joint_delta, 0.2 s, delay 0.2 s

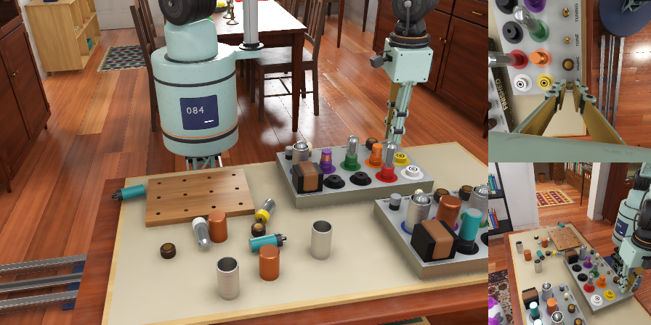R joints -45 41 113 1 25 -35, 530 496 94, 0 0 -100, -98 20 0, 19. Torso joints 154. Base. Camera 1453 -40 617, -85 12 -52, 16 99 -3

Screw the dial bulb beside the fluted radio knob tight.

R500500500500500513490 B500500500
